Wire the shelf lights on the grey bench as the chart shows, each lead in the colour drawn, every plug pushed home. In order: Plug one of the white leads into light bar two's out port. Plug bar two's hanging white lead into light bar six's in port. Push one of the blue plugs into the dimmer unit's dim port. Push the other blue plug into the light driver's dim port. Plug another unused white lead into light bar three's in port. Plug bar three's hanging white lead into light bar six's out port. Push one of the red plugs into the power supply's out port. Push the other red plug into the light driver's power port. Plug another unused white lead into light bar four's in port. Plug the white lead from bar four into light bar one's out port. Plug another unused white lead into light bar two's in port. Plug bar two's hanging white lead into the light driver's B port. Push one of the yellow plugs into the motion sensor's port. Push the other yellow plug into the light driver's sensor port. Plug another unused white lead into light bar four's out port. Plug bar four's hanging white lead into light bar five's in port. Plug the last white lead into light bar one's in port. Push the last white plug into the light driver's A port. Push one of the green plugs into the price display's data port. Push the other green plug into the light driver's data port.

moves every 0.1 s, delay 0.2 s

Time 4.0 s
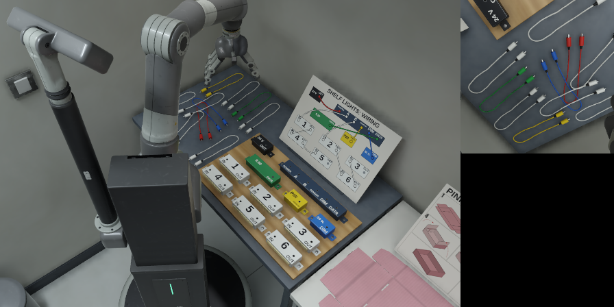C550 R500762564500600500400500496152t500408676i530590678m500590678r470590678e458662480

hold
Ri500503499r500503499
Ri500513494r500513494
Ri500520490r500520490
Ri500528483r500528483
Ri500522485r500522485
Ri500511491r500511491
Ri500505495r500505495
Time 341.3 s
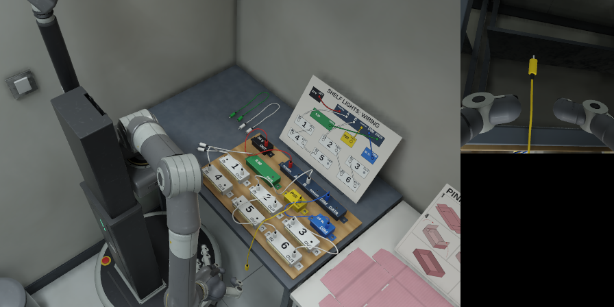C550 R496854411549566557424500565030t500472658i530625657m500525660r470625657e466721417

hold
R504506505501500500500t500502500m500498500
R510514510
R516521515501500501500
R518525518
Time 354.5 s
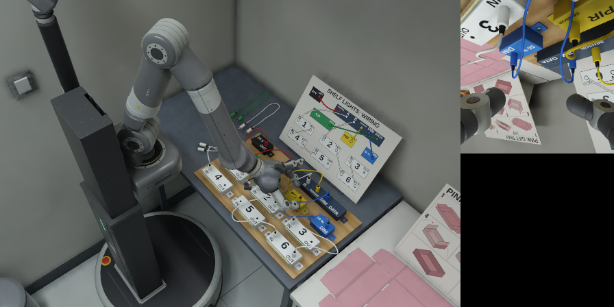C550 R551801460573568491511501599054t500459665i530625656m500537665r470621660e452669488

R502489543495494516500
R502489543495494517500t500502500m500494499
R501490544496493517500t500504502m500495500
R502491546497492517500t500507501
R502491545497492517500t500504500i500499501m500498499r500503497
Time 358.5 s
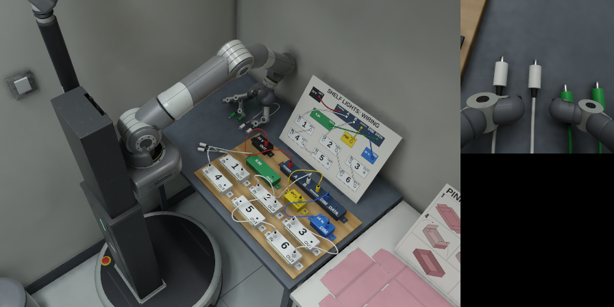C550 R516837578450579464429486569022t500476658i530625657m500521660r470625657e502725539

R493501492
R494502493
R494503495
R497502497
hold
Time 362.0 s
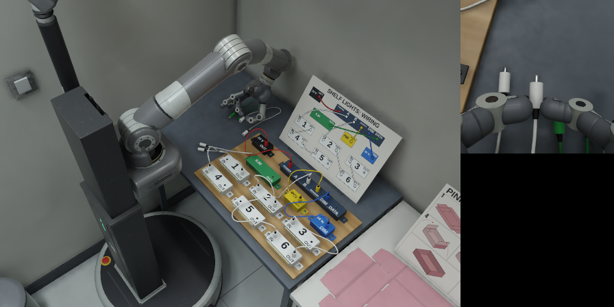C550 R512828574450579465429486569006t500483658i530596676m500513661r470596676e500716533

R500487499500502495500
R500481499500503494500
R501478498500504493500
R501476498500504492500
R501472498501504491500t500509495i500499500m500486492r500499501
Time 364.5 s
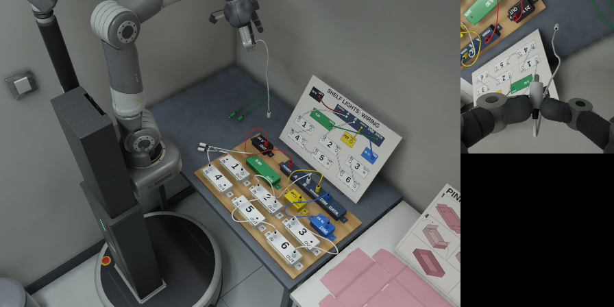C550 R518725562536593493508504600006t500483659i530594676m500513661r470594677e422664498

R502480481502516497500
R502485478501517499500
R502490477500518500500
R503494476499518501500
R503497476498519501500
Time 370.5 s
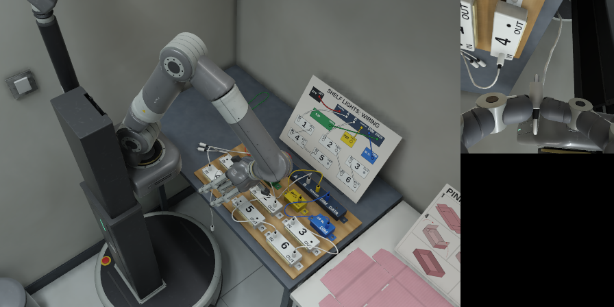C550 R493797472447574541443504418006t500484659i530593676m500513661r470594676e468677480

R500523519503503507500i500501500
R501527524503504508500r500502499
R501523523503504508500i500502499m500487492
R499517522503504507500t500510493i500502499m500484490r500502499
R500515521502504507500i500501500
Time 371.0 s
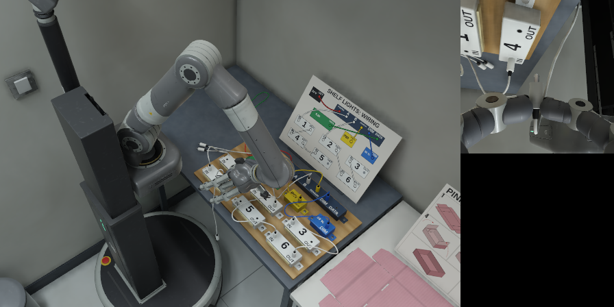C550 R493807482441565547438501422006t500483659i530593677m500513661r470593677e480684479

R501517514501503505500t500509494m500486492
R500520507501501502500t500508495m500488493
R500518502t500509494m500485491
R500513500t500511493m500483490
R500507500m500483489
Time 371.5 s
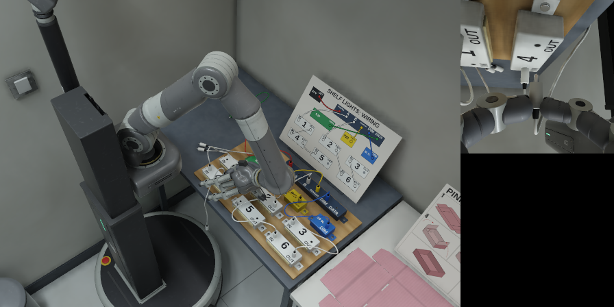C550 R493816489438559551435498424006t500483659i530594677m500513661r470594677e490692478

Rt500508495i500499500m500488493r500499500
hold
Rr500501500
Ri500501499r500501500
hold
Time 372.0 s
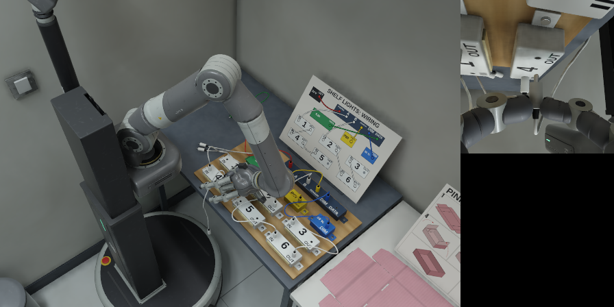C550 R493818489438559551435498424006t500483659i530593677m500513661r470593677e491693478

hold
hold
hold
hold
R500505499502501504500
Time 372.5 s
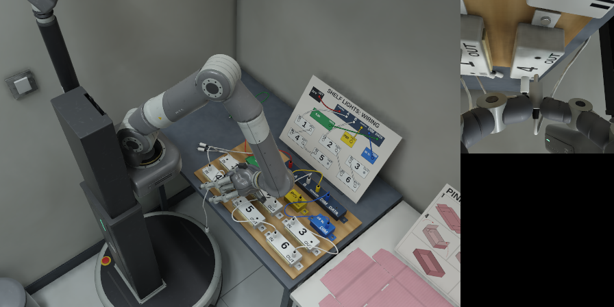C550 R493818489438559551435498424006t500483659i530594676m500513661r470594677e490693478

R500509499504501506500
R501510499503500504500
R500508499
R499506500
R500505500
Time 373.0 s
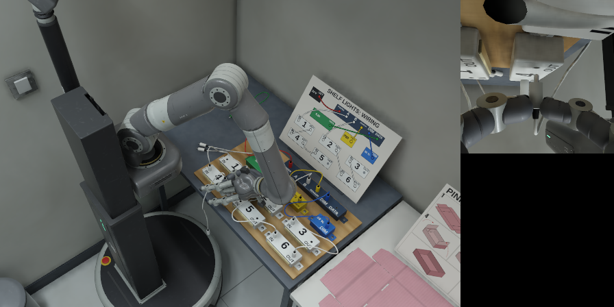C550 R493822488435554554435497424006t500483659i530594676m500513661r470594677e496699476

R500504500
R500503500e501502495
Rt500510494m500485491e500502495
Rt500511493i500501500m500483489
Rt500513492m500480487
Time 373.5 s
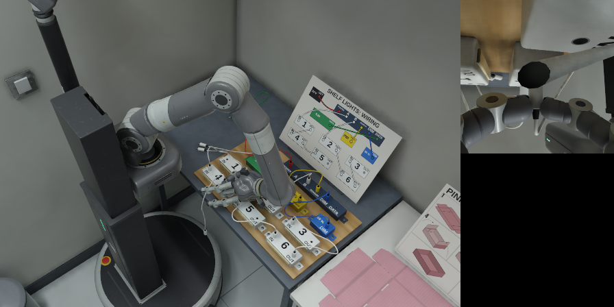C550 R493824488435554554435497424006t500484659i530594676m500513661r470594677e496700474

Rt500514491m500478486
Rt500516490m500476484
Rt500516489m500475482
hold
R500502500m500475483
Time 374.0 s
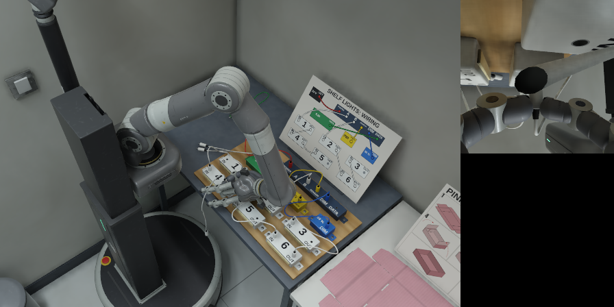C550 R493824488435554554435497424006t500484659i530595676m500513661r470594677e496700474

R499503500
R499505500
R499506500
R499506500
R499507500
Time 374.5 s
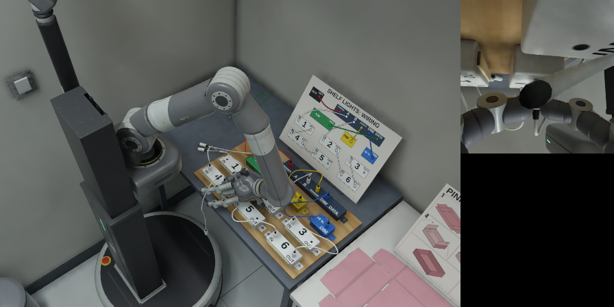C550 R493825489435554554435497424006t500484658i530595676m500513661r470594677e497701474

R499507500
R499506500
R499506501
hold
hold
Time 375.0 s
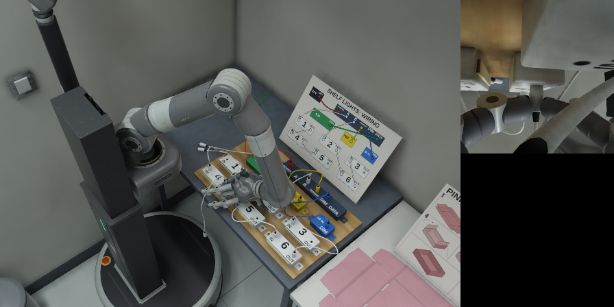C550 R493826489435554554435497424006t500484658i530595676m500513661r470594677e498702474

hold
hold
hold
hold
hold
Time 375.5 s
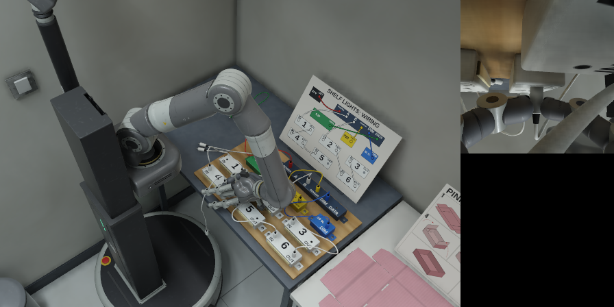C550 R493827489435554554435497424006t500484658i530595676m500513661r470594677e498702474

hold
hold
R499502500
R499501500t500512493m500480488
Rt500504498m500493497
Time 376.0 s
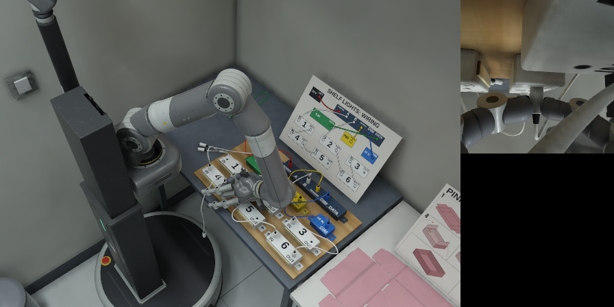C550 R493827489435554554435497424006t500484658i530595676m500513661r470594677e498702474

R499500500t500499500m500501500
Rt500498500m500502500
Rt500496500m500504500
Rt500495500m500505500
Rt500495500i500514493m500506500r500515492
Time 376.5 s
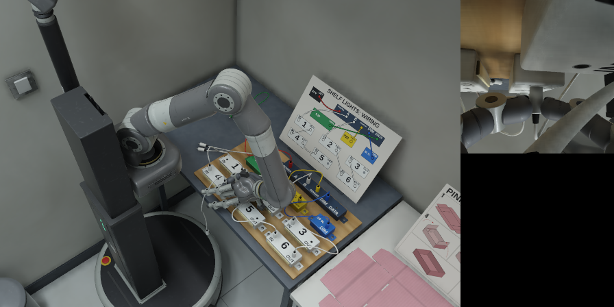C550 R493827488435554554435497424009t500482658i530595676m500515661r470594677e498702474

Rt500497499i500520489m500504499r500520489
Ri500522486r500523485
Ri500515489r500516489
Ri500510492r500511491
Rt500500501i500506495r500506495
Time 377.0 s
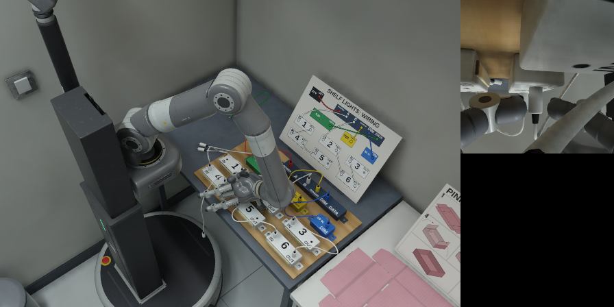C550 R493826489435554554435497424019t500478657i530618663m500520660r470618662e498702474

Ri500504497r500502498
Rr500505496
Ri500501499
Rr500503497
hold
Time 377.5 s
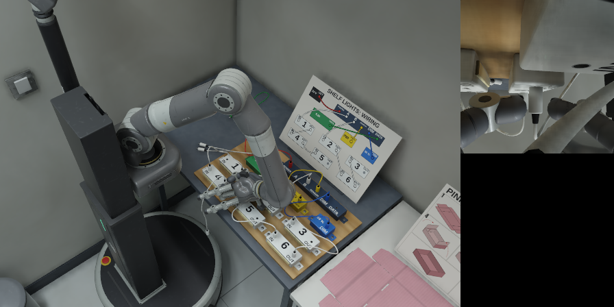C550 R493827488435554554435497424019t500478658i530624657m500520660r470624658e498702474

hold
hold
hold
hold
hold
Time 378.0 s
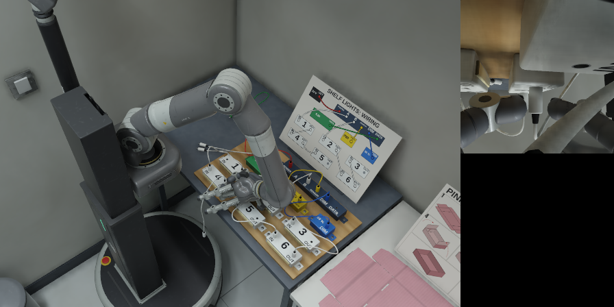C550 R493827488435554554435497424019t500478658i530624657m500520660r470625657e498702474

hold
hold
hold
hold
hold
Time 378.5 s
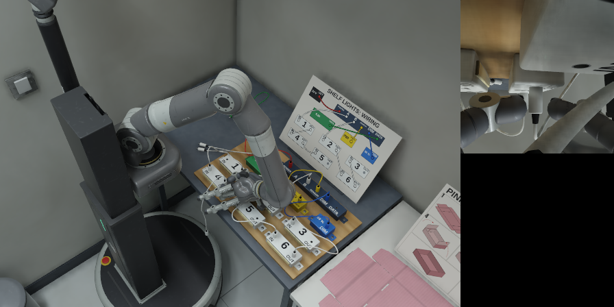C550 R493827488435554554435497424019t500478658i530624657m500520660r470625657e498702474

hold
hold
hold
hold
hold
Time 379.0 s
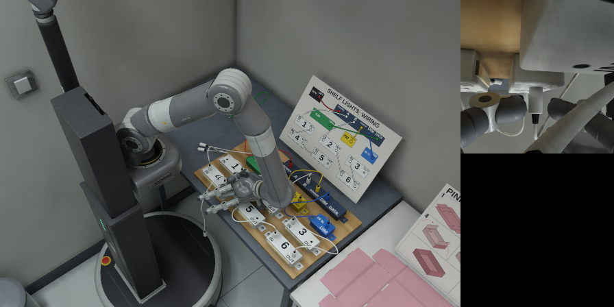C550 R493827489435554554435497424019t500478658i530624657m500520660r470625657e498702474

hold
hold
hold
hold
hold
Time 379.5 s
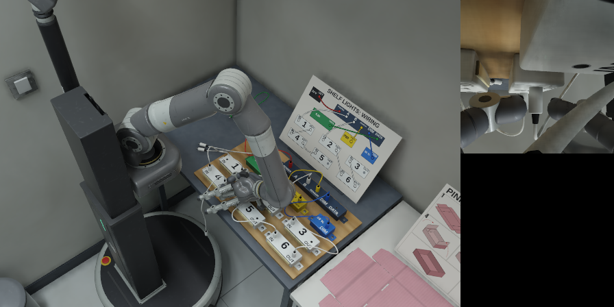C550 R493827488435554554435497424019t500478658i530624657m500520660r470625657e498702474

hold
hold
R503490498t500498500m500502500
R506480494501501501500
R512472487505501501500
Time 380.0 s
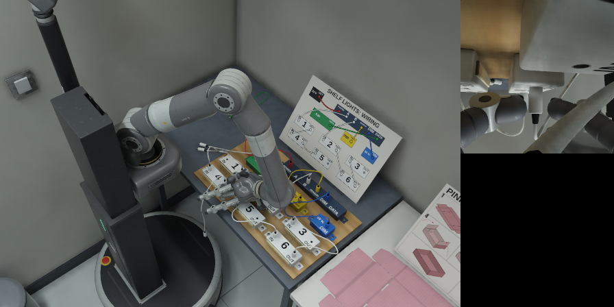C550 R493825488435554554435497424019t500478658i530624657m500520660r470625657e497701474

R517467481508501502500
R521463477510502503500
R522461475511502503500
R521461474511502503500
R519466475509503503500t500496500m500504500
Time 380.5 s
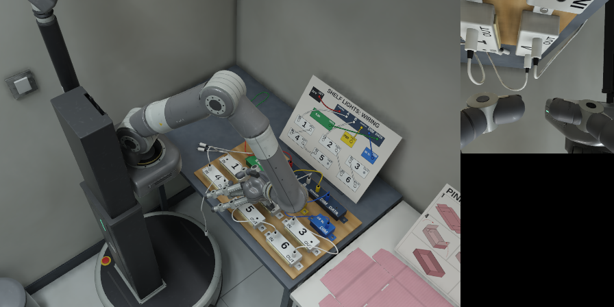C550 R503806478435544562432505426023t500476658i530624657m500522660r470625657e493699466

R505485482500506502500
R490505490491507500500e491489503
R482516497486508499500e490485512
R480520498484508499500
R480521498484508498500
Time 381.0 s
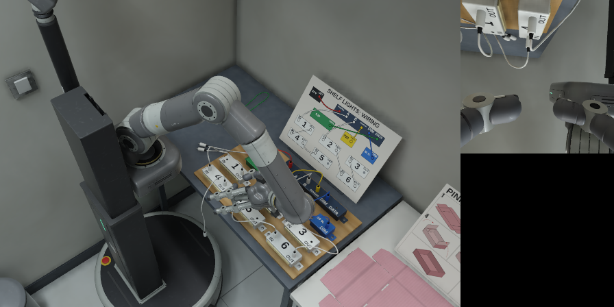C550 R503801470442548566425500434030t500472658i530624657m500526660r470625657e488696463

R480520498484509498500
R480520499484510498500
R480521499484510497500
R479521498485510496500
R479522498487510495500
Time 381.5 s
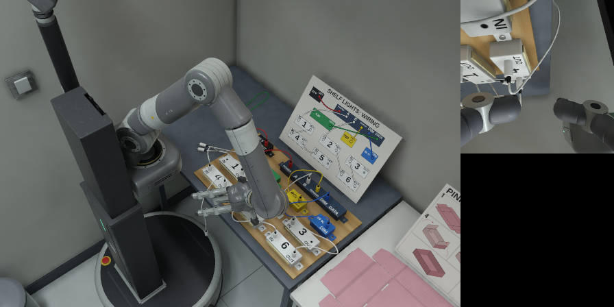C550 R492813469456568559414485452030t500472658i530624657m500526660r470625657e482688472

R480524496490510492500
R481524493493509488500
R486521490499505485500
R491517490503501483500
R496514490505498483500e490504470
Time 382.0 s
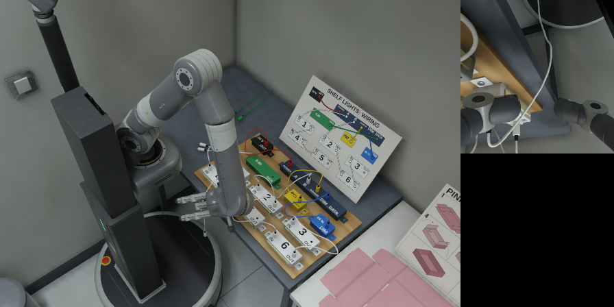C550 R482827466479581555405497469030t500472658i530625657m500526660r470625657e476684470

R497511491507496484500e491507467
R498510490507496484500
R499510490507496484500
R499510491507497484500
R497512491506498485500
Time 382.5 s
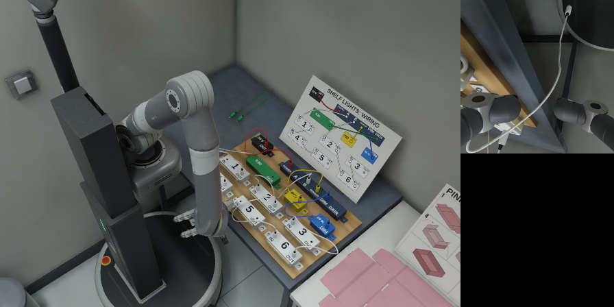C550 R481833461500577564412530464030t500472658i530625657m500526660r470625657e472689452

R488519489502503489500
R480527488499509494500
R474530489497513500500
R472531490495515505500
R473531494496516508500
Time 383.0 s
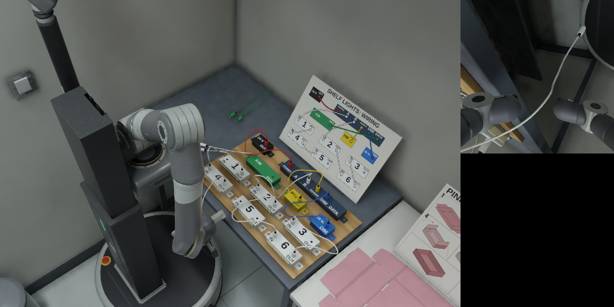C550 R474846455519573565415546473030t500472658i530625657m500526660r470625657e467699434

R476532496498517508500e494523475
R481533498501516508500e495529474
R486533502504515509500e501534477
R491532505506513510500e507537481
R495531508508512510500
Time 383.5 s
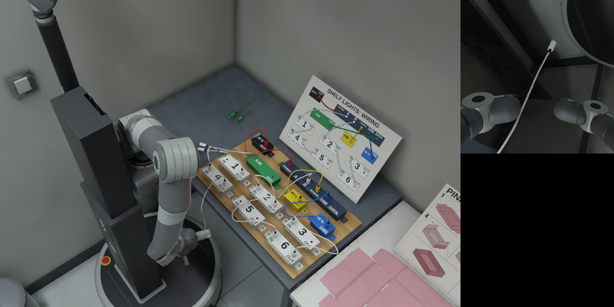C550 R462864453526576559405531501030t500472658i530625657m500526660r470625657e465715420

R499531509509511510500
R501530510510510510500
R501527511510508510500
R501524510509507509500
R501519507506506507500
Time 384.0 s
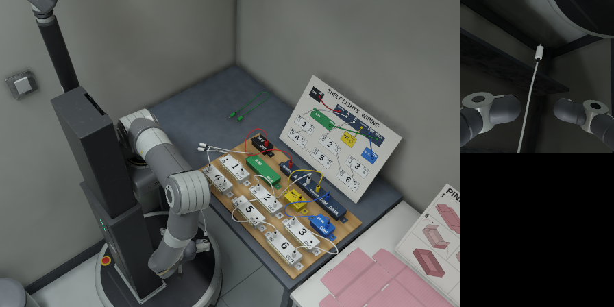C550 R461881459525569568404510525030t500472658i530625657m500526660r470625657e472738413

R501514505504504505500
R500507502502502502500
hold
hold
hold
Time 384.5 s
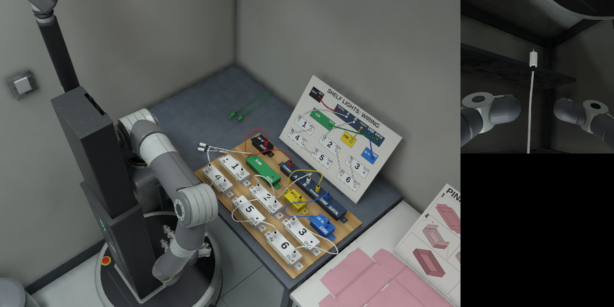C550 R461887461524565572405500532030t500472658i530625657m500526660r470625657e474748413

R503508507500500500500t500502500m500499500
R507517515m500498500
R510525522e504525500
R511530526500500499500t500501500e502530499
R510528526
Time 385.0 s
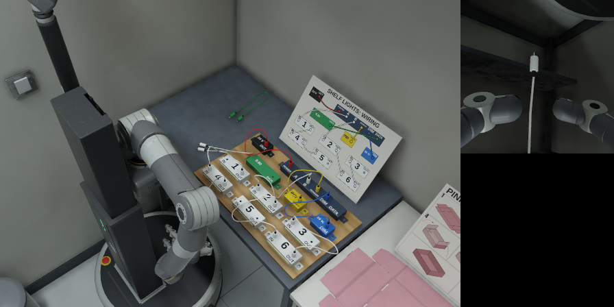C550 R464894467524565572405500531027t500474658i530625657m500524660r470625657e476754413

R510524524
R508518522500500500500
R507513520
R506509519
R505507517
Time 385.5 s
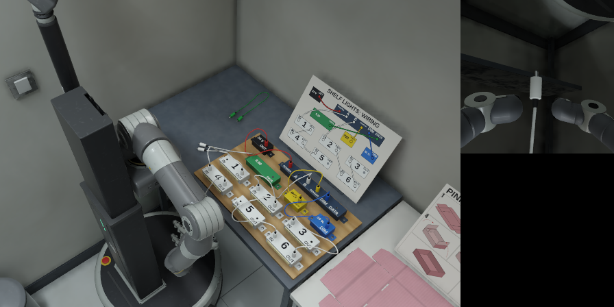C550 R469906480525564573405501531027t500474658i530625657m500524660r470625657e478768414

R503504510
hold
hold
hold
R500501500t500501499m500498499
Rt500503498i500497503m500494497r500496503
